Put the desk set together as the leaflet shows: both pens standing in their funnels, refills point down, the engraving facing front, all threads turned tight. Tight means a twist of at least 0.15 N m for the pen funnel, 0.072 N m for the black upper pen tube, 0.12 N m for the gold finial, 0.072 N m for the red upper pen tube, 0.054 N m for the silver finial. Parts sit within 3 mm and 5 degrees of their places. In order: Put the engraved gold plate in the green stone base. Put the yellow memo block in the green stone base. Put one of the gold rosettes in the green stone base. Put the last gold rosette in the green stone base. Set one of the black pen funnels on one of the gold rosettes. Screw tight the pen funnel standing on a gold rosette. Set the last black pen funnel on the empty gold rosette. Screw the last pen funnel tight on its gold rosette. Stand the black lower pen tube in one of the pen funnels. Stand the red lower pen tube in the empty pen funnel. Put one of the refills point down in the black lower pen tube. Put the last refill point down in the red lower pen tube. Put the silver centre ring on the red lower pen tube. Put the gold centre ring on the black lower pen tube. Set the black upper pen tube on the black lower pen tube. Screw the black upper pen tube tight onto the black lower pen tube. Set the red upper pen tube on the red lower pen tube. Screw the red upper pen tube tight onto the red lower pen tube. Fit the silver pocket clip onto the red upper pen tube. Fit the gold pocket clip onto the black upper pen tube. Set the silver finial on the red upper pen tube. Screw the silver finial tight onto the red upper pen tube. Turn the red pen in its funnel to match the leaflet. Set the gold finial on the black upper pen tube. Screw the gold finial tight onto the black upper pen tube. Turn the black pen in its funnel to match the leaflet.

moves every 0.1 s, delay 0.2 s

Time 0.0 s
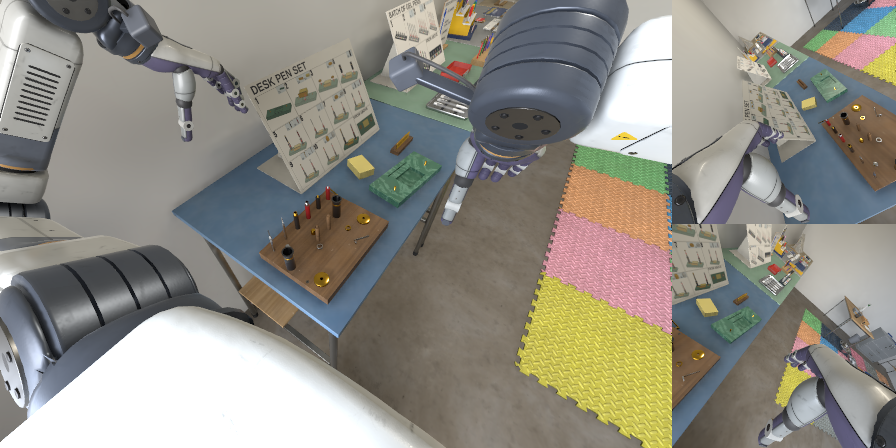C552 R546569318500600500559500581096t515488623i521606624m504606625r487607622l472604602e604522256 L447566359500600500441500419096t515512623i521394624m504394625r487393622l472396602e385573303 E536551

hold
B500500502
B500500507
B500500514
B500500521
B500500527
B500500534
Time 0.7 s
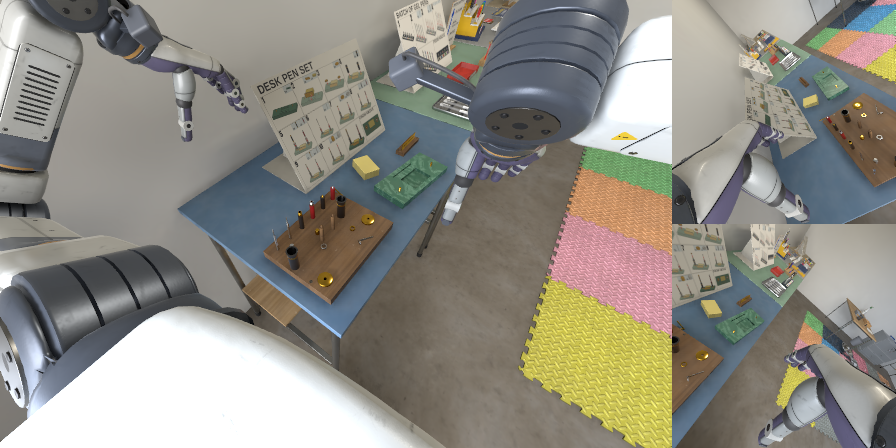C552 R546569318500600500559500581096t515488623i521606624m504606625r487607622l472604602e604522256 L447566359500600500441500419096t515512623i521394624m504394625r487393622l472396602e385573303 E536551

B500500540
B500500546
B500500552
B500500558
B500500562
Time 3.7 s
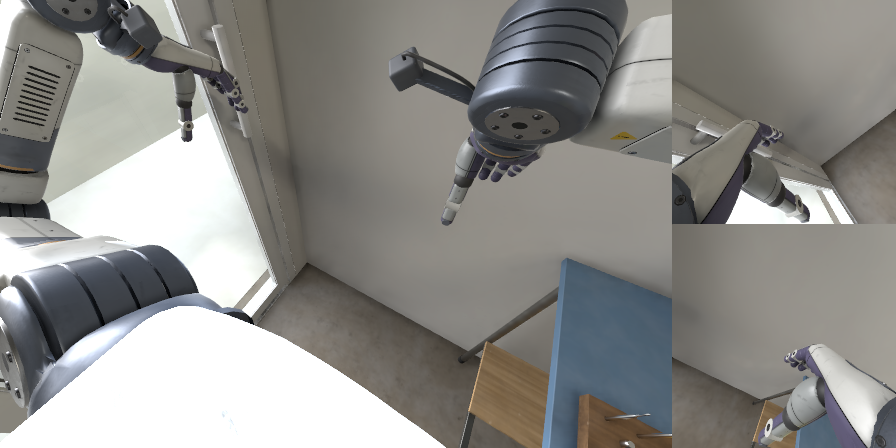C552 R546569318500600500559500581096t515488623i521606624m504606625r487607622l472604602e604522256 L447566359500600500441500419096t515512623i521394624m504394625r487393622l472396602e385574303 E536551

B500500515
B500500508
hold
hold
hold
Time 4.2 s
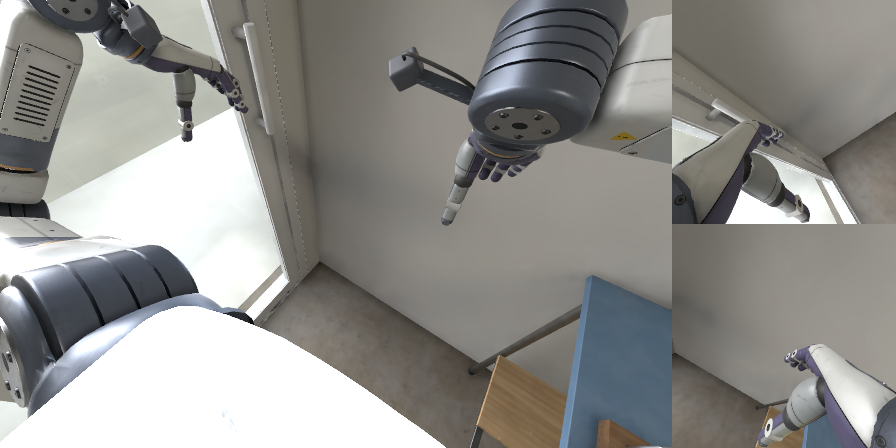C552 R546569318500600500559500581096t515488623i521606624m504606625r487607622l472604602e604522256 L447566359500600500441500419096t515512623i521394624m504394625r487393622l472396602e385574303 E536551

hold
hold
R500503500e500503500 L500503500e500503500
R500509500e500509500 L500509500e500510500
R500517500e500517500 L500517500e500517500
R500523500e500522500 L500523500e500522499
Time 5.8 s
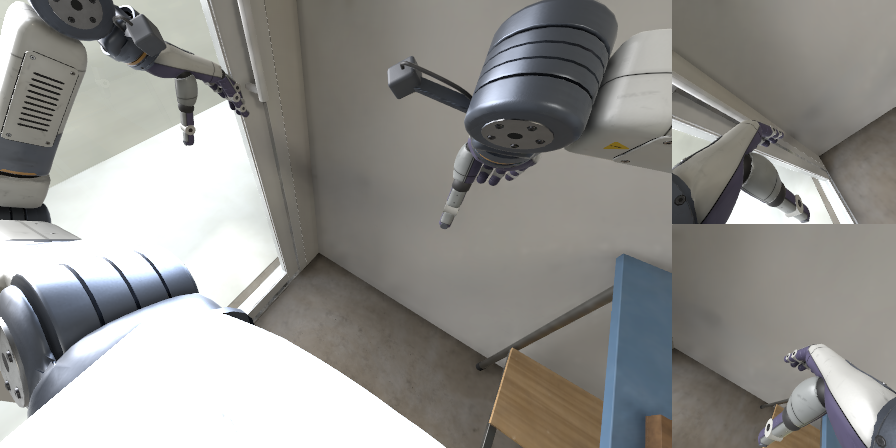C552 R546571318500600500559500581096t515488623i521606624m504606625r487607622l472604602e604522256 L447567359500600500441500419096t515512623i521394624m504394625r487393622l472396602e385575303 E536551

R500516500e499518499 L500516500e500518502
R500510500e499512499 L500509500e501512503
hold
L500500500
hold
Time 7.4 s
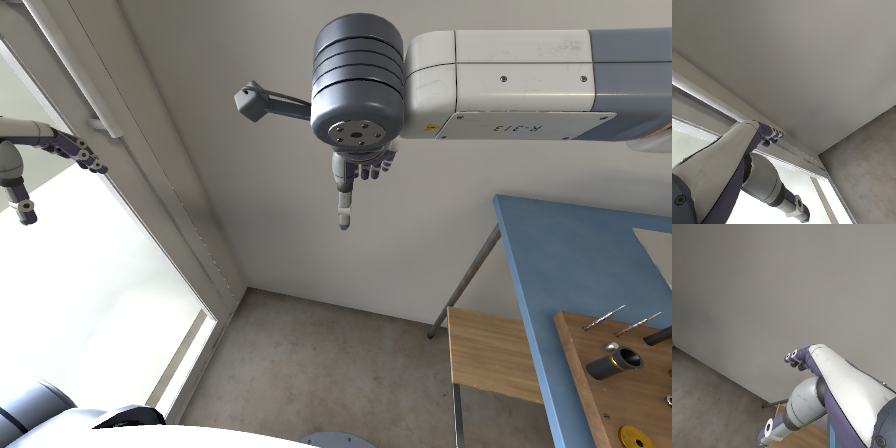C547 R490572327500600500506500600096t515488623i521606624m504606625r487607622l472604602e573524307 L385568308500600500494500400096t515512623i521394624m504394625r487393622l472396602e363576228 E504545

E334473
E340474
E355476
E376479
E402484
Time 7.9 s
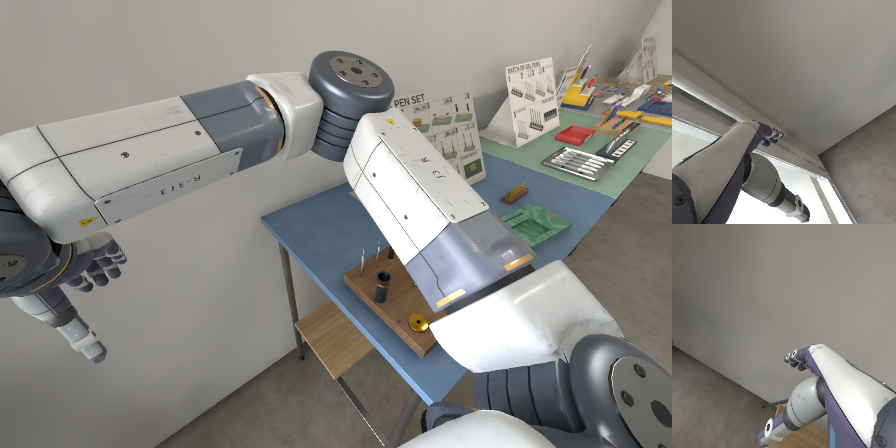C538 R418575282500600500427500568096t515488623i521606624m504606625r487607622l472604602e486527332 L365571189500600500573500431096t515512623i521394624m504394625r487393622l472396602e412579120 E453537

E432489
hold
hold
hold
hold
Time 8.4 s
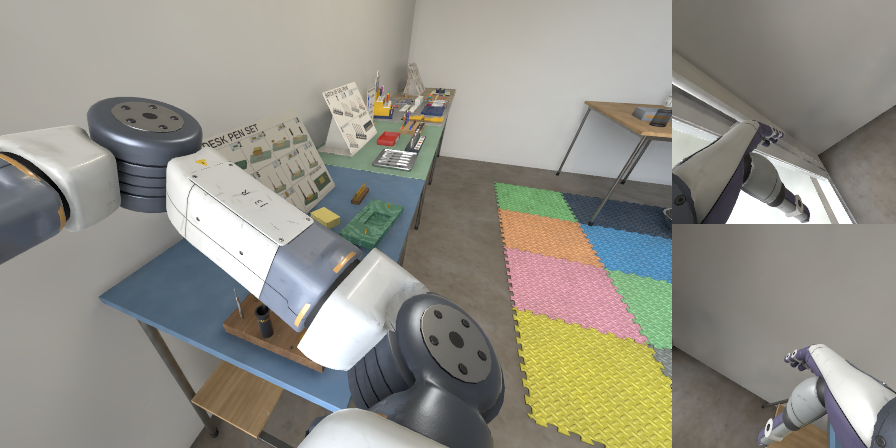C535 R403576248500600500407500538096t515488623i521606624m504606625r487607622l472604602e449528319 L387573142500600500593500462096t515512623i521394624m504394625r487393622l472396602e456581095 E432534

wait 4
Ri499500500m500490500r500497501
Ri497500500m500466493r500476499l501488505
Ri495500500m501445471r501442481l504457504
Ri495500500m502450457r502439455l507437481
Rm502471460r503460449l506448456
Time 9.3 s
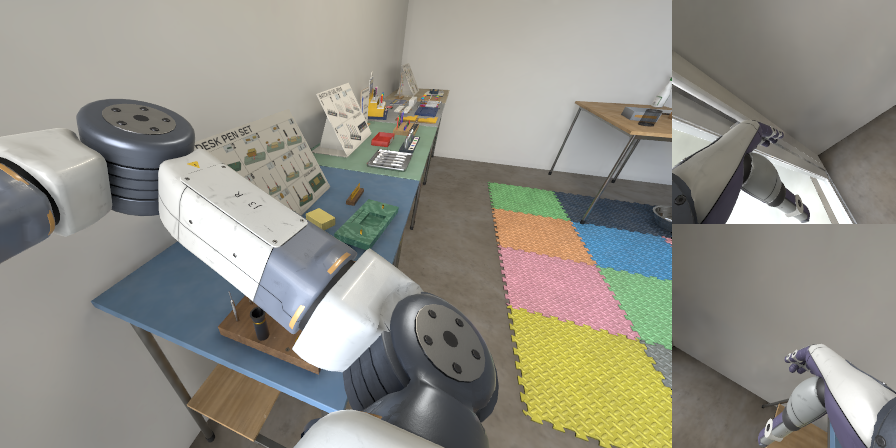C535 R403576247500600500407500537086t515488623i518605624m504572618r487580620l473589608e448528319 L388573141500600500593500463096t515512623i521394624m504394625r487393622l472396602e457581095 E432534

Rm501491479l503476456
Rm501497493l501497476
Rm500500495l500502493
Rr500500498l501500498
Rr500500498l500500498
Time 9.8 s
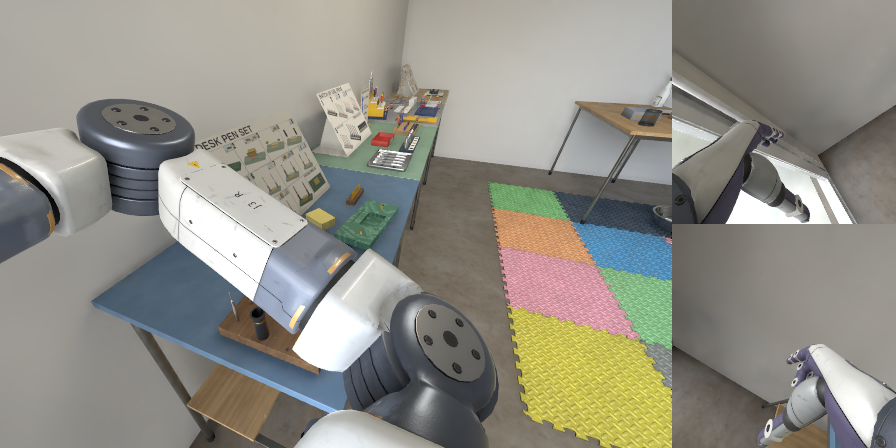C535 R403576247500600500407500537072t515488623i515605624m506543579r490540570l479538563e448528319 L388573141500600500593500463096t515512623i521394624m504394625r487393622l472396602e457581095 E432534

Rr500500498l500500498
Rr500500498
hold
R501502498498501499500r500501499l500500499
R503504496496502498500e501499501
R505505495493502497500e503497502
R508506493491504495500e504496504
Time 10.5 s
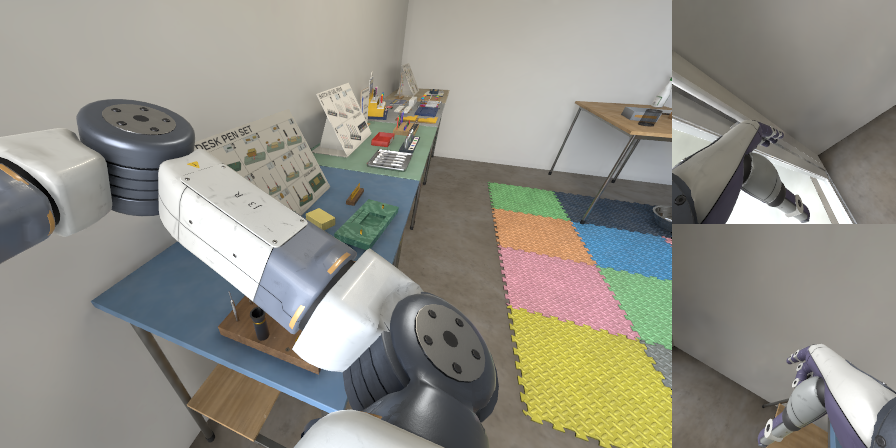C535 R403577246501600498408502538072t515488623i515605624m506544575r490540566l478539560e448529319 L388573141500600500593500463096t515512623i521394624m504394625r487393622l472396602e457581095 E432534

R510508490488506494500e503498504
R511508488486507493500e504497504
R513508486483509491500e505497505
R516507484481511489500e505498506
R518506482479514486500e506496507
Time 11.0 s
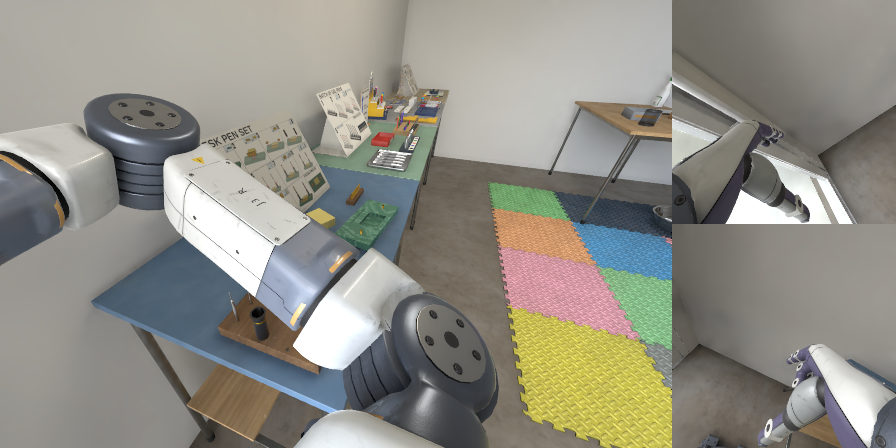C535 R409581241510597477413520545072t515488623i515605624m506544575r490540566l478539560e451527321 L388573141500600500593500463096t515512623i521394624m504394625r487393622l472396602e457581095 E432534

R518504481477517484500e507495507
R518500479476520482500e508495508
R518496478475523480500e508496508
R516492478474527478500e509495509
R512488479473531475500e510495510
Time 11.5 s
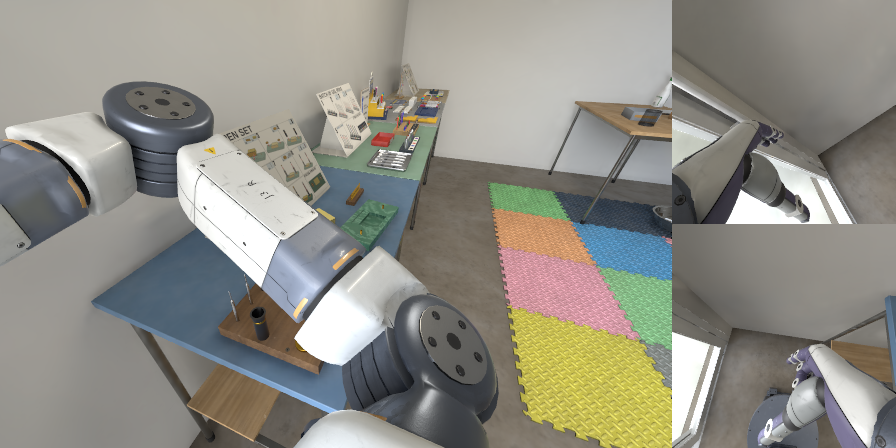C535 R418582230521577440436557551072t515488623i515605624m506544575r490540566l478539560e453525324 L388573141500600500593500463096t515512623i521394624m504394625r487393622l472396602e457581095 E432534

R508483481472534472500e511495510
R502479484472536470500e512495511
R495476487472538467500e512496510
R488473492471541464500e512496510
R480472498470544461500e513496511
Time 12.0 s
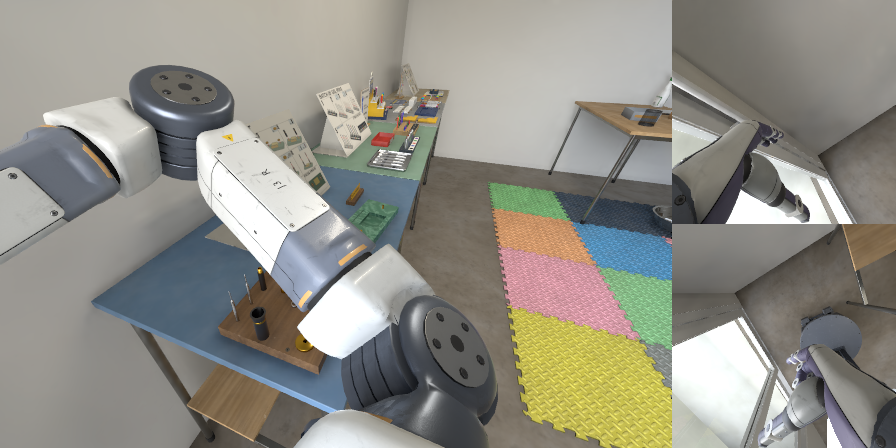C535 R423573217498530405502595530072t515488623i515605624m506544575r490540566l478539560e459522328 L388573141500600500593500463096t515512623i521394624m504394625r487393622l472396602e457581095 E432534

R474472505470544460500e514496511
R468472513468545460500e515496511
R463471522467546460500
R461471531464547460500
R462472539462547462500
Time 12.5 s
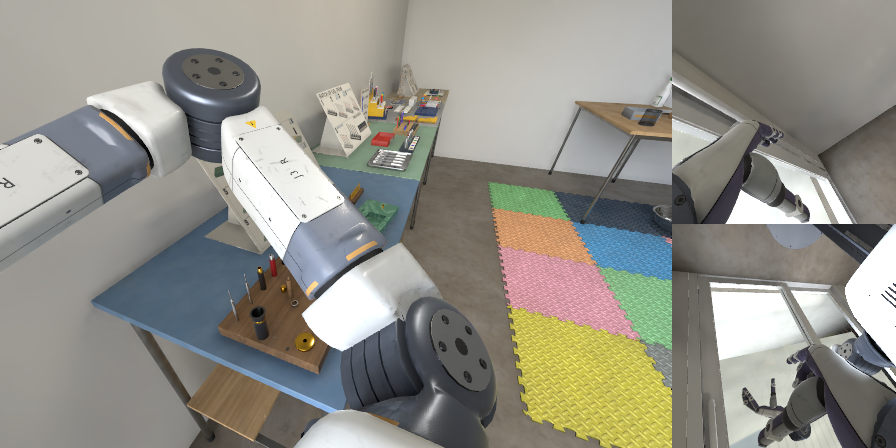C535 R406555220427506432559557443072t515488623i515605624m506544575r490540566l478539560e468517335 L388573141500600500593500463096t515512623i521394624m504394625r487393622l472396602e457580095 E432534

R465474546461545465500
R470474551460544469500
R478477554459544472500
R486480557460543475500e521493508
R494483557461541479500e522492506
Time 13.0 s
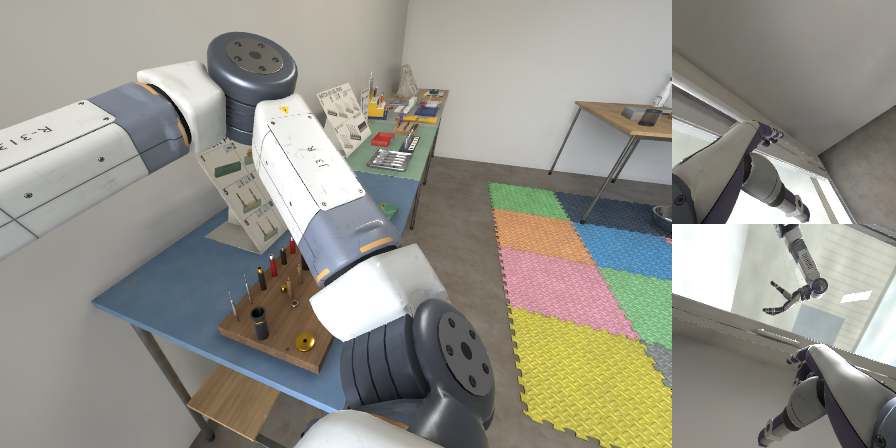C535 R388543243407536487505477403072t515488623i515605624m506544575r490540566l478539560e476515339 L388573141500600500593500463096t515512623i521394624m504394625r487393622l472396602e457581095 E432534

R502487555462540482500e521493506
R510492553464539483500e520494506
R517497550466538484500e519494505
R523501547468537486500e519495504
R528503542471536487500e518496503
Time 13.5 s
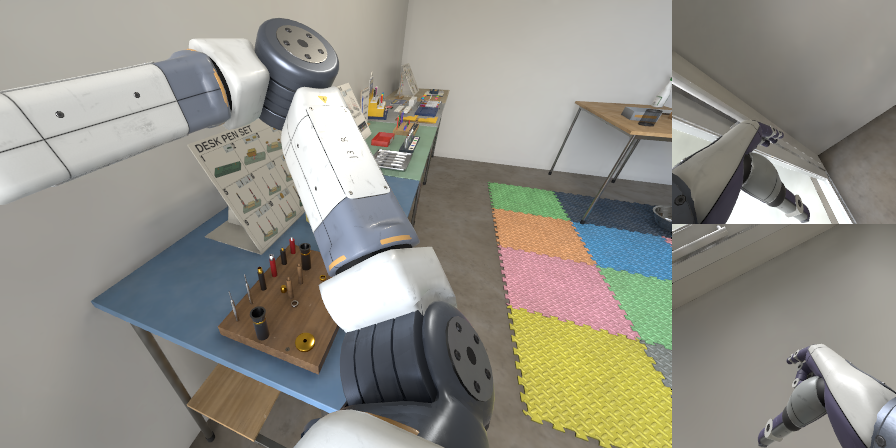C535 R387537277434575511425438475072t515488623i515605624m506544575r490540566l478539560e490511344 L388573141500600500593500463096t515512623i521394624m504394625r487393622l472396602e457581095 E432534

R532504537474535488500e517496502
R534506533478533489500e516497502
R536507528481530490500e515497502
R537506524483528490500
R537505520486526491500
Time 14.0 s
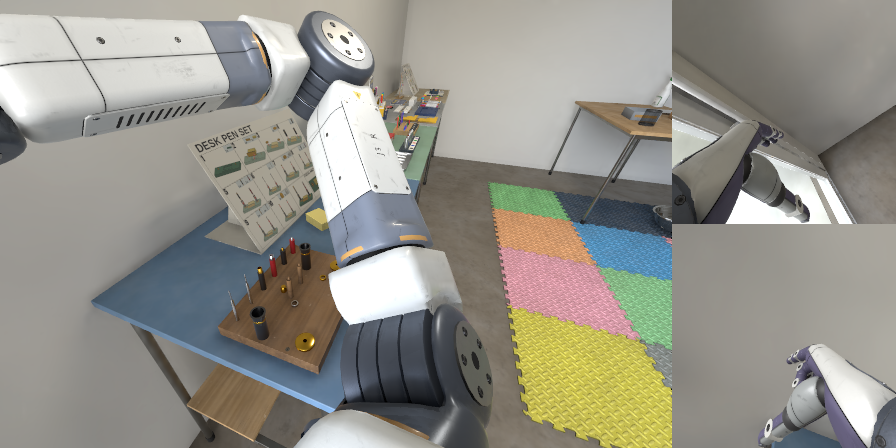C535 R405541298458591503424464554072t515488623i515605624m506544575r490540566l478539560e500510347 L388572141500600500593500463096t515512623i521394624m504394625r487393622l472396602e457580095 E432534

R536504516489524492500
R534503513491522492500
R531502511493519493500
R527502509495516494500
R523501507496513494500
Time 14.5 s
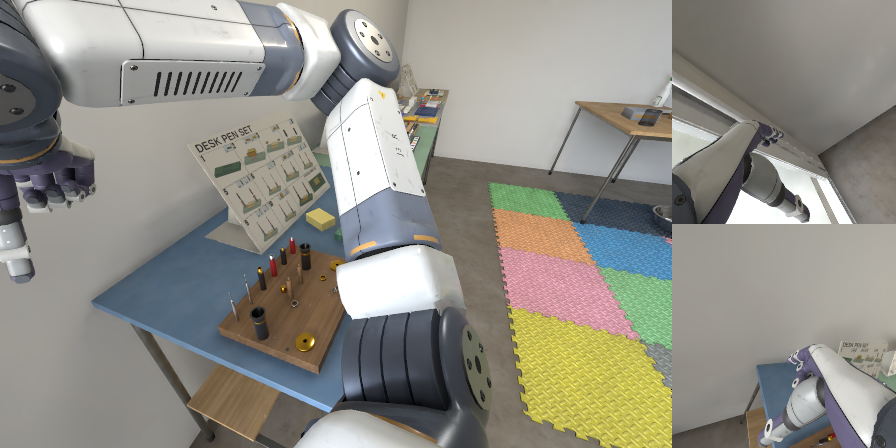C535 R425544307472596496454490588072t515488623i515605624m506544575r490540566l478539560e507510348 L388573141500600500593500463096t515512623i521394624m504394625r487393622l472396602e457581095 E432534

R519500505497510495500e503502502
R515500504498508497500
R510500503498506497500
R506499501499503498500
R502500500
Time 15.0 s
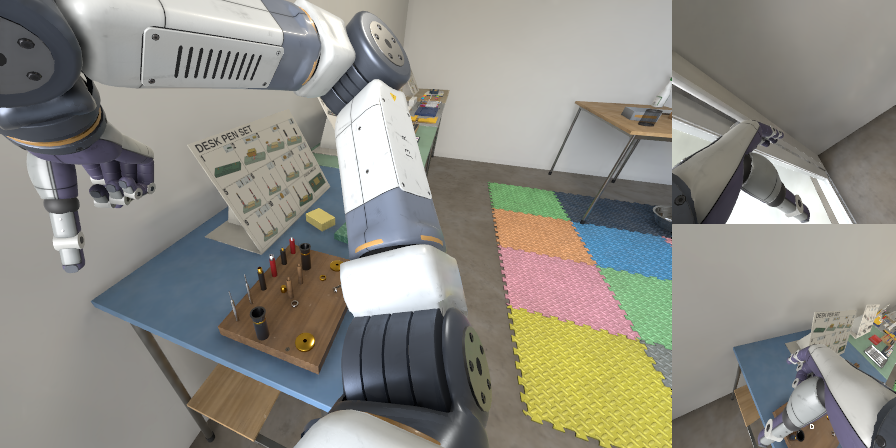C535 R436544310479598495473499596072t515488623i515605624m506544575r490540566l478539560e509510348 L388573141500600500593500463096t515512623i521394624m504394625r487393622l472396602e457581095 E432534

hold
hold
hold
hold
hold
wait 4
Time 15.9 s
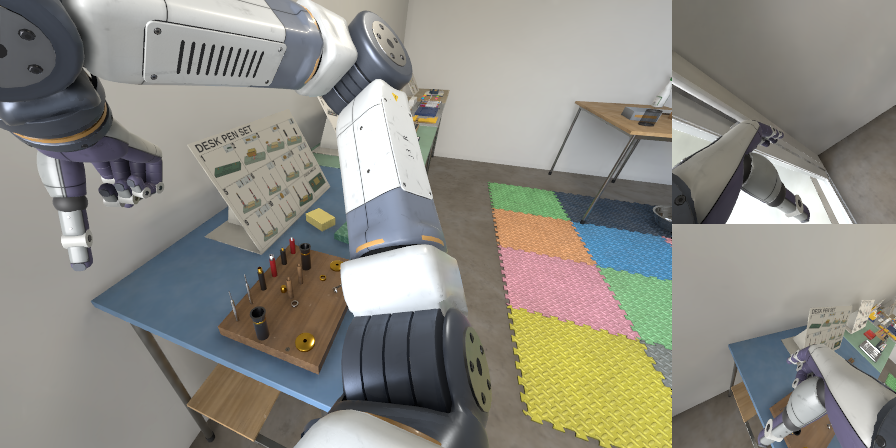C535 R437544311480598495475500597072t515488623i515605624m506544575r490540566l478539560e509510348 L388573141500600500593500463096t515512623i521394624m504394625r487393622l472396602e457580095 E432534

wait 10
R496502501500496499500
R491504502501492498500
R487505503501488498500
R485507503501485497500
R483508504501483497500
R481508504502482497500
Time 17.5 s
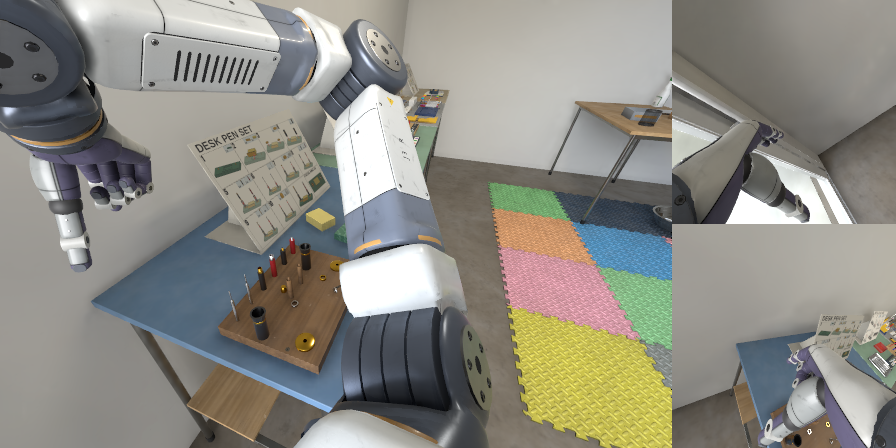C535 R433546311484598493462500592072t515488623i515605624m506544575r490540566l478539560e508512350 L388573141500600500593500463096t515512623i521394624m504394625r487393622l472396602e457580095 E432534

R481508504502481497500
R481509503503481497500
R481509504503482497500
R482509503503482497500e496507503
R482508503503482498500e496506503
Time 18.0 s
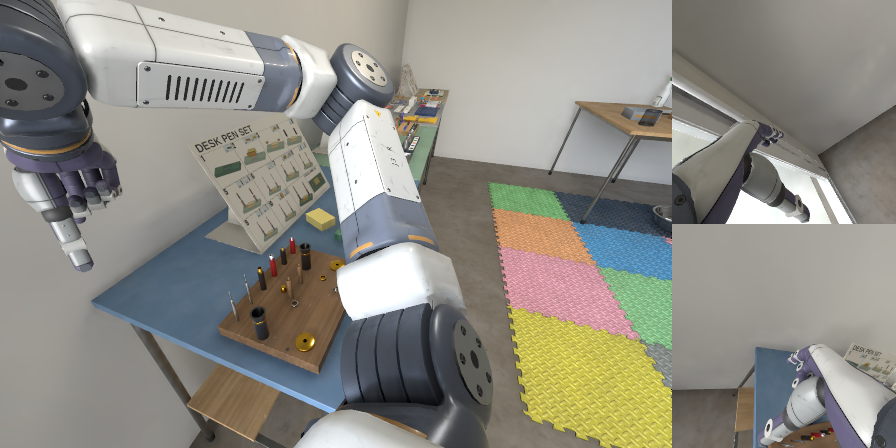C535 R422551313494600494430500572072t515488623i515605624m506544575r490540566l478539560e504519353 L388572141500600500593500463096t515512623i521394624m504394625r487393622l472396602e457580095 E432534

R482508503503482498500e495507503
R482508503503482498500
R484508503503484499500
R487506502502487500500
R491504502502491500500
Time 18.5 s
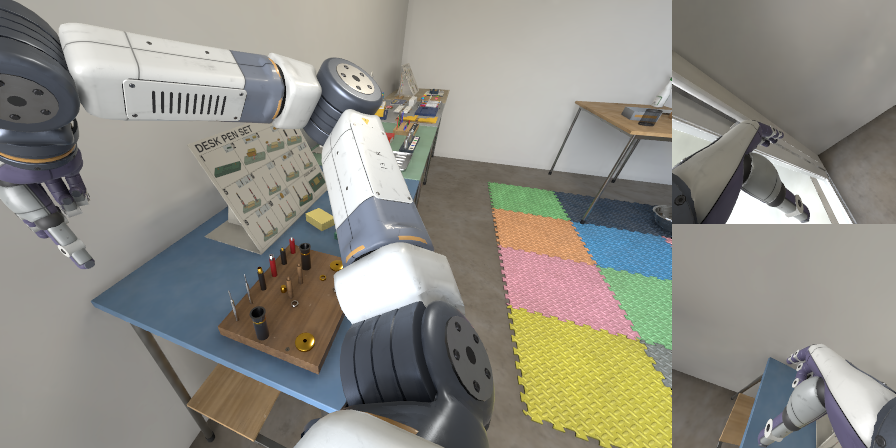C535 R413556315500600498411500545072t515488623i515605624m506544575r490540566l478539560e501523354 L388573141500600500593500463096t515512623i521394624m504394625r487393622l472396602e457580095 E432534

R495502501501495500500
hold
hold
hold
hold
hold
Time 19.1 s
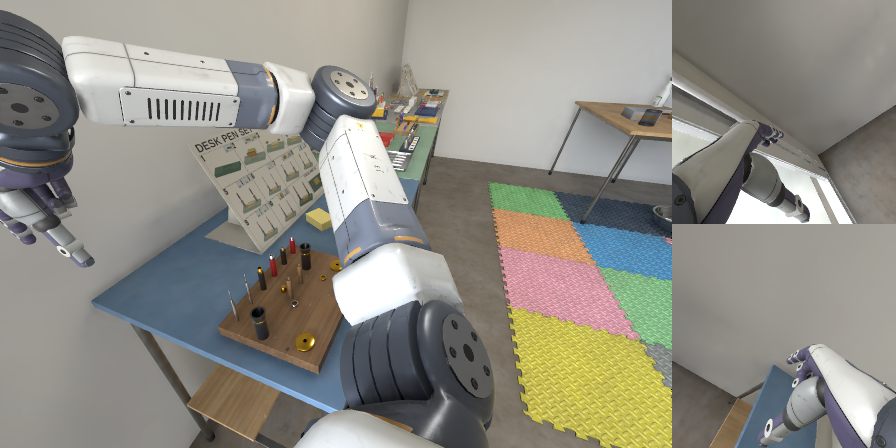C535 R410557316500600500407500537072t515488623i515605624m506544575r490540566l478539560e500524355 L388572141500600500593500463096t515512623i521394624m504394625r487393622l472396602e457580095 E432534

hold
R505502507499504500500t500503501i500494501
R511504514498509500500t500512501i500483498
R516506520498513501500i500483497
R519507525497515502500t500512500i500485490
R520508527497517502500t500509496i501487485e525509507
R522509529497518502500t500511490i501489487
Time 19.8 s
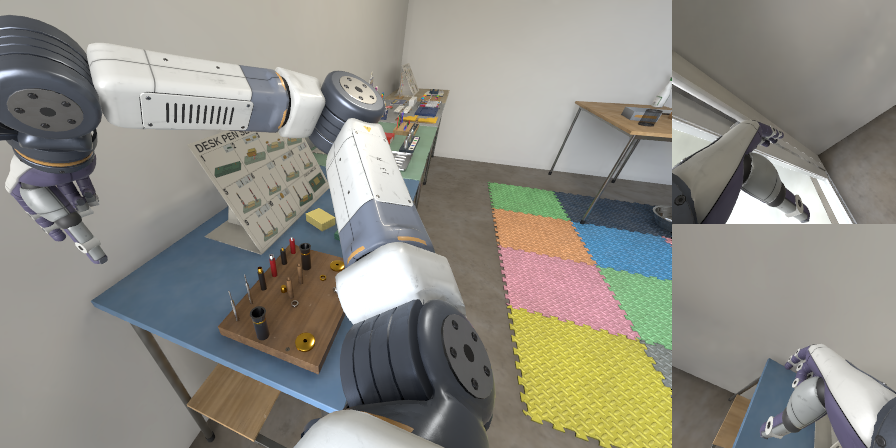C535 R415559322498600497413500550052t515499624i515588622m506544575r490540566l478539560e507528358 L388572141500600500593500463096t515512623i521394624m504394625r487393622l472396602e457581095 E432534

R522509530497519503500t500512483i501490492
R523510530497519503500t500509486i501491498
R523509529498518502500t501511491i501495500
R523509529498518502500t501510497i500495500
R522509529498519503500t501510499i500496500
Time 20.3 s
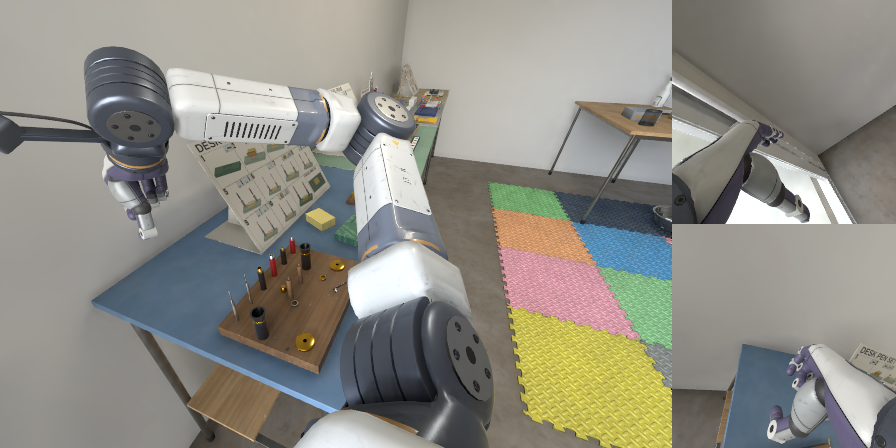C535 R427564338491599493435500576027t516515608i517571608m506544575r490540566l478539560e520536361 L388572141500600500593500463096t515512623i521394624m504394625r487393622l472396602e457581095 E432534

R522510529498519503500t500502499i500496499m500500499
R523510529498518503500t501509496i503487494m500500497r500500498l501501498
R523509529499518504500t500501500i500499500m500499500r499500500l501500500
R523509529499519504500t501502501m500500501
R522509529499519504500t500500501i499502502m500500501r500500501l500500501
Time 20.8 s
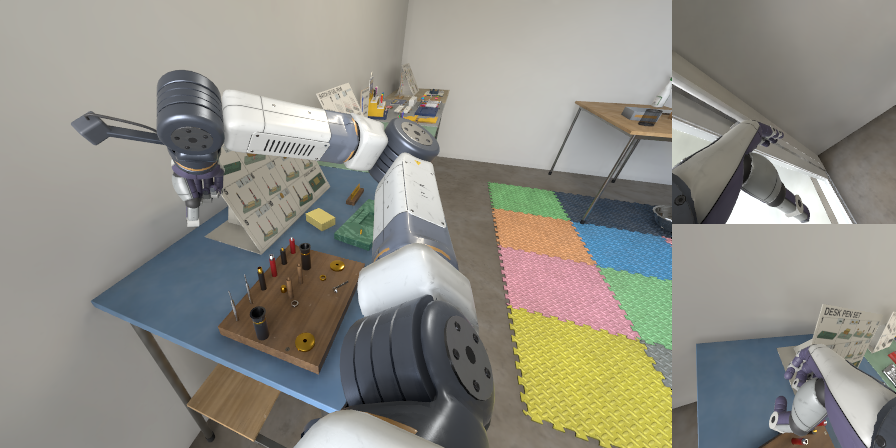C535 R439569354483598493465500594010t517527605i519561605m506544573r490540565l479539559e532546362 L388572141500600500593500463096t515512623i521394624m504394625r487393622l472396602e457581095 E432534

R522509529500519503500t500501500i499502501
R523510529500518503500t500501500
R522509528500518504500
R523509528501519504500
R522509528501519504500
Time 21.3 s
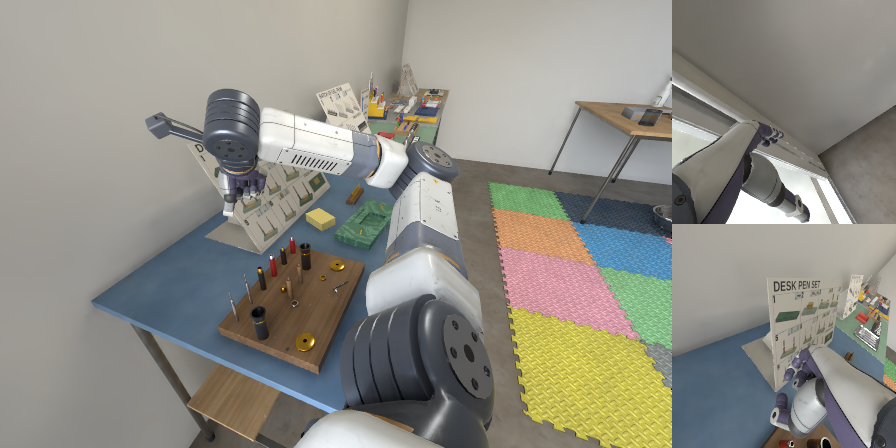C535 R451574370474597499499500600011t517529606i518565608m506544574r490540566l479539560e542555361 L388572141500600500593500463096t515512623i521394624m504394625r487393622l472396602e457581095 E432534

R522509528501518504500
R522509528501518504500
R523510528501519503500
R522510528502519503500
R521510528503519503500e507510497 Le500501500
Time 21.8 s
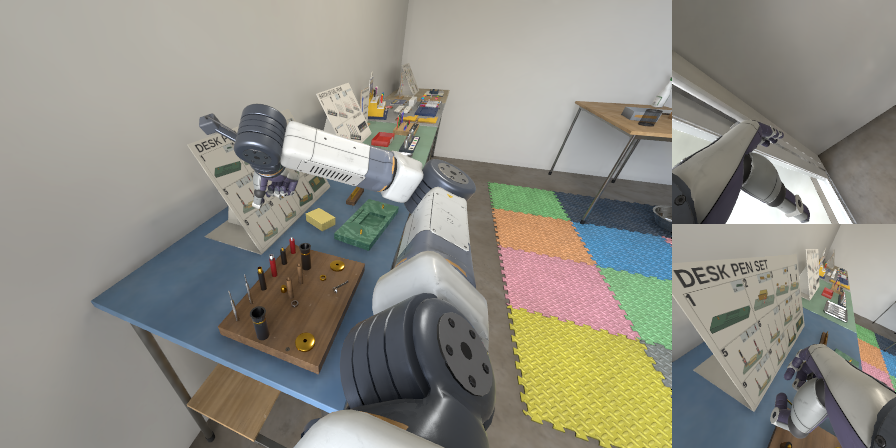C535 R463578386468594511533501594011t517529606i517565608m506544574r490540566l479539560e549561359 L388572141500600500593500463096t515512623i521394624m504394625r487393622l472396602e457580095 E432534

R522509528503519504500
R522509528502518504500
R522510528502518503500
R521509527503519503500
R521509527504519502500
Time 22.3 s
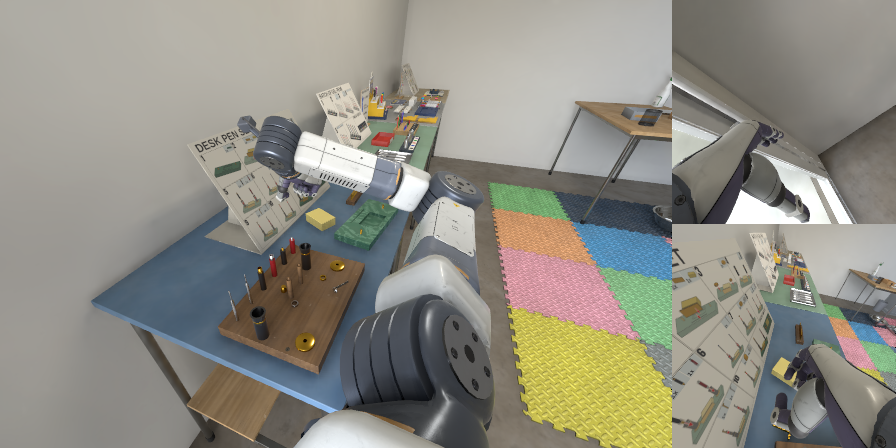C535 R474583400468592524561500579011t517529606i517565608m506544574r490540566l479539560e552565357 L388572141500600500593500463096t515512623i521394624m504394625r487393622l472396602e457581095 E432534

R521509528504519502500
R520509528504518502500
R520509528504518502500
R521510528504519502500
R521510527504519502500
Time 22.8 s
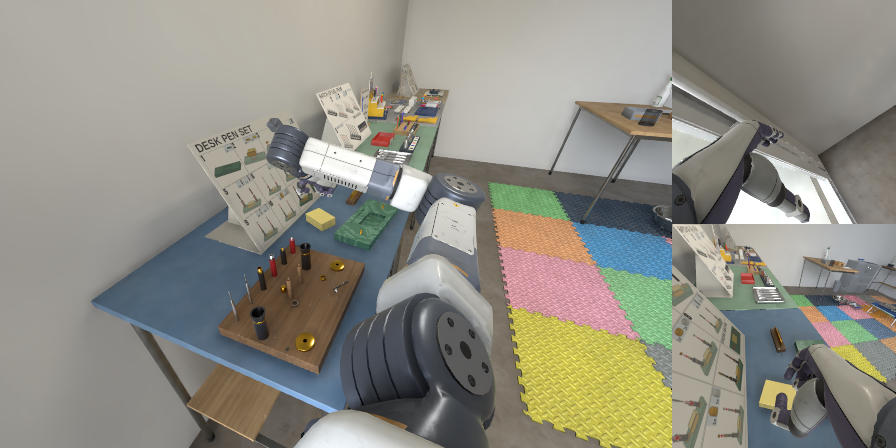C535 R486588417476588541586500551011t517529606i517565608m506544574r490540566l479539560e551564358 L388572141500600500593500463096t515512623i521394624m504394625r487393622l472396602e456581095 E432534

R520509527504518501500
R520509528504518501500
R521509529504519500500
R520509529504519500500
R520509528504519500500
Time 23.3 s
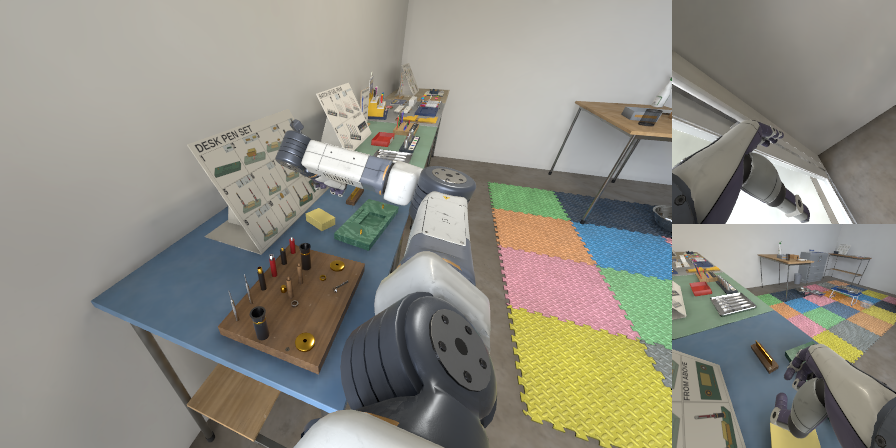C535 R498593433490584553598500518011t517529606i517565608m506544574r490540566l479539560e546561360 L388572141500600500593500463096t515512623i521394624m504394625r487393622l472396602e456581095 E432534

R520509528505518500500
R520510528505518500500
R519509528504518499500
R517507525503516499500
R514506521503513499500
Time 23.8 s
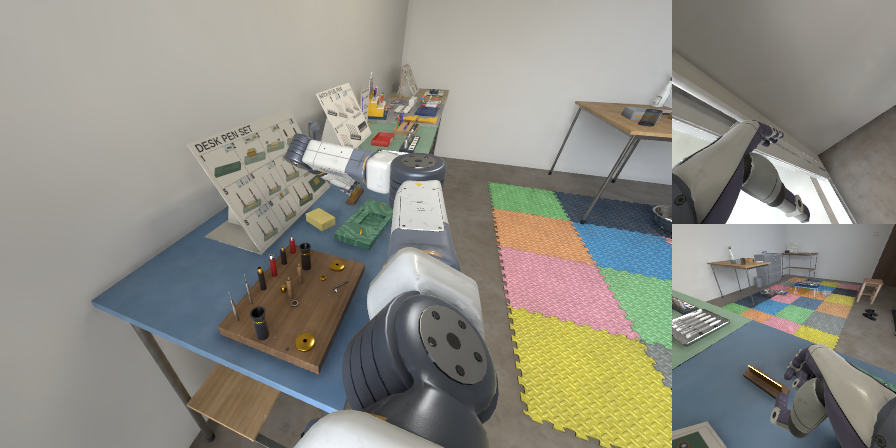C535 R510598449510579560599500483011t517529606i517565608m506544574r490540566l479539560e531556364 L388572141500600500593500463096t515512623i521394624m504394625r487393622l472396602e456581095 E432534

R510505515502510499500
R506503510502507499500
R503501505
hold
hold
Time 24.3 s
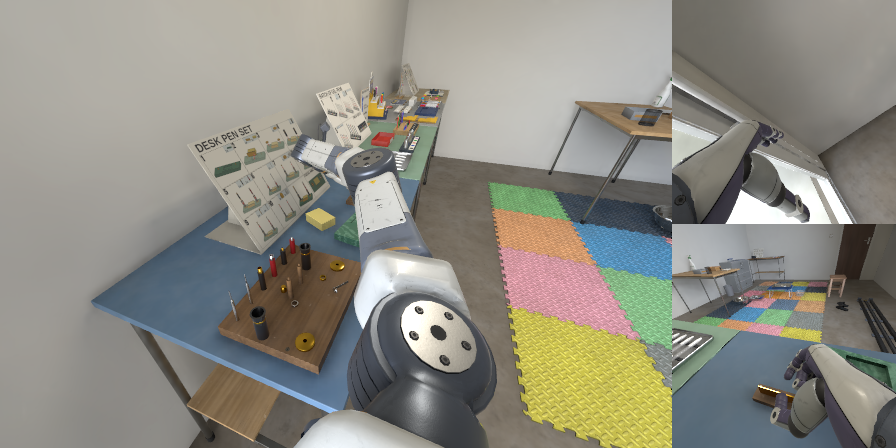C535 R516601458524576560593500464011t517529606i517565608m506544574r490540566l479539560e516557365 L388572141500600500593500463096t515512623i521394624m504394625r487393622l472396602e457581095 E432534

R500500500
hold
hold
hold
R501505501
R502510502500500501500
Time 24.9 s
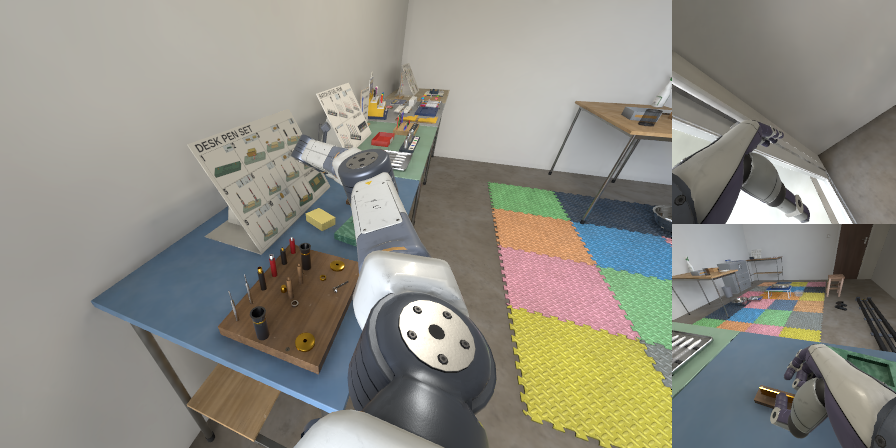C535 R516601458524576560593500464011t517529606i517565608m506544574r490540566l479539560e516557365 L388572141500600500593500463096t515512623i521394624m504394625r487393622l472396602e456581095 E432534

R503512502
R503512501
R502511501
R500511500
R500511500
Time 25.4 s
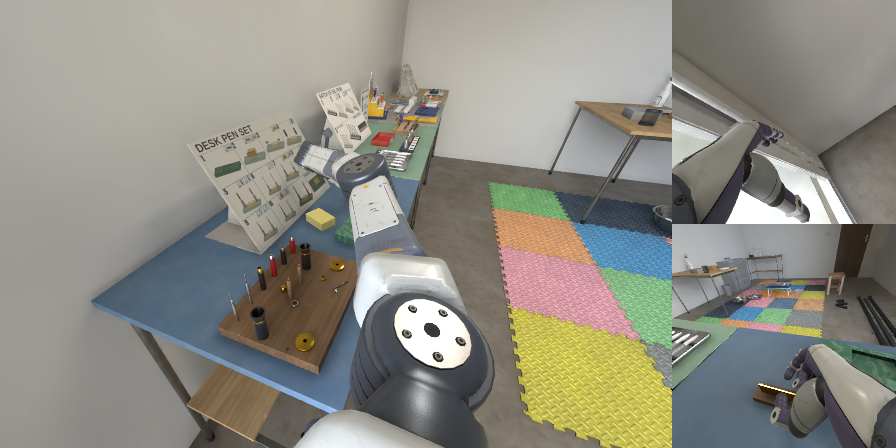C535 R518607459523577560593500464011t517529606i517565608m506544574r490540566l479539560e515559365 L388572141500600500593500463096t515512623i521394624m504394625r487393622l472396602e456581095 E432534

R499511500
R499511501t500505500i500495500
hold
hold
Rt500498500i500495500
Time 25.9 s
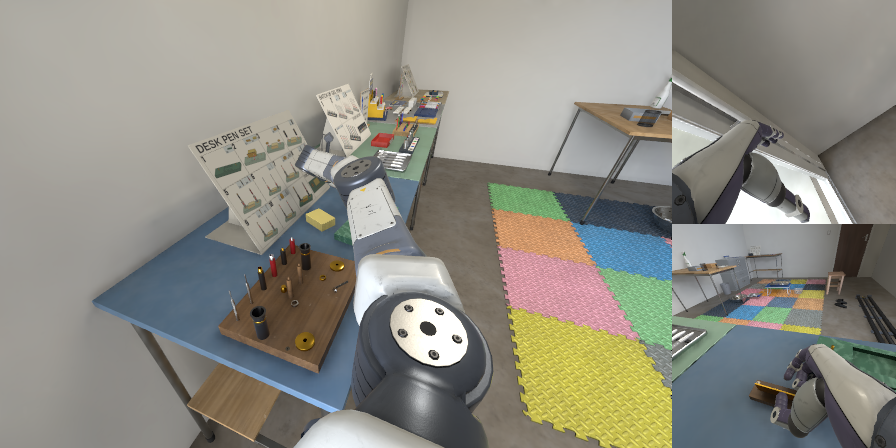C535 R518609459523577559593501464008t517530606i518563608m506544574r491540562l479539559e514560366 L388573141500600500593500463096t515512623i521394624m504394625r487393622l472396602e456581096 E432534

R498508503i500495500m500500501
Ri500495500
Ri500495500
Ri501495500
Ri500497500
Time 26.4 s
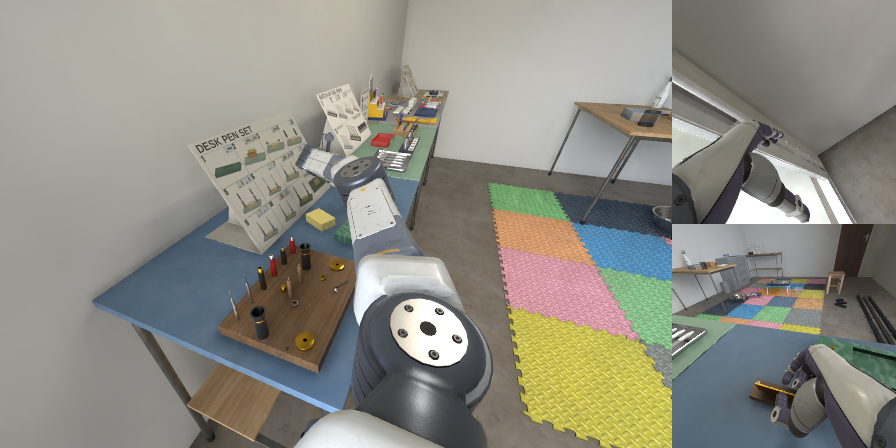C535 R518609459522578559593501464005t517529607i519556608m506543574r491540562l479539559e514560366 L388573141500600500593500463096t515512623i521394624m504394625r487393622l472396602e456581096 E432534

Rt501505498i501497497m500500499r499500504l500500499
Rt501511496i501492495m500500497r499500501l500500497
Rt502516493i503488492r499501499
Rt501515493i502489493m500500497r499501498l501501497
R498508502501501499500t502517492i502490494m500500497r499501498l501501498
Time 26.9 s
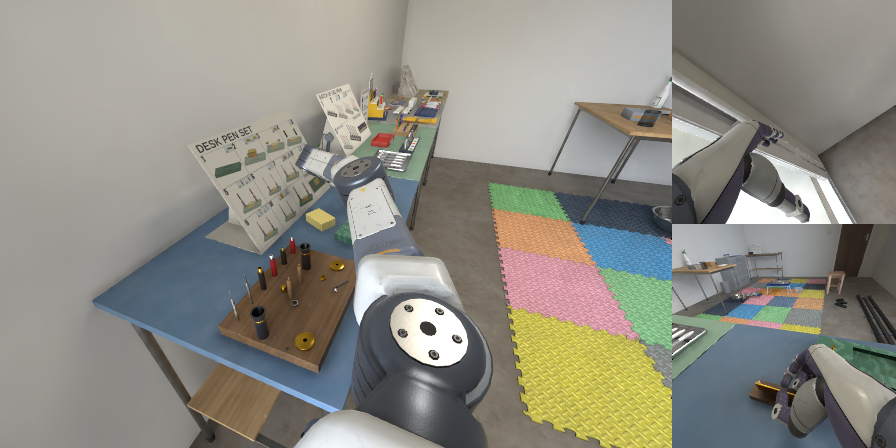C535 R518609459522578559593501464000t518534606i520548604m506543572r490542561l478539557e514560366 L388573141500600500593500463096t515512623i521394624m504394625r487393622l472396602e456581096 E432534

Rm500500497r500501498l501501498
Rm500500497r500500498l500500498
Ri502489493m500500497l500500498
Rm500500497r500500498l500500498
hold
